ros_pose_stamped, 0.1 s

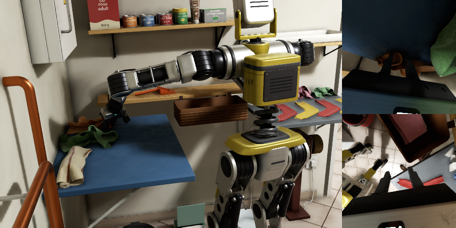R 396 -166 162, 0 0 -100, 86 -52 0, 48. L 516 513 25, 58 20 -79, -33 94 0, 31. Base. Camera -1093 725 588, 90 -30 -31, -33 -94 -5
right_pose: {position: {x: 0.3958, y: -0.1663, z: 0.1623}, orientation: {x: 0.871, y: 0.491, z: 0.001, w: 0.001}}
right_gripper: {position: 0.0475}
left_pose: {position: {x: 0.5162, y: 0.5128, z: 0.0247}, orientation: {x: -0.159, y: 0.933, z: 0.055, w: 0.319}}
left_gripper: {position: 0.0313}
base: {forward: 0.0000, left: 0.0000, turn_left: 0.000}

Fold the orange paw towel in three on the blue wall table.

right_pose: {position: {x: 0.3956, y: -0.1664, z: 0.1623}, orientation: {x: 0.871, y: 0.491, z: 0.001, w: 0.001}}
left_pose: {position: {x: 0.5158, y: 0.5130, z: 0.0255}, orientation: {x: -0.159, y: 0.932, z: 0.056, w: 0.320}}
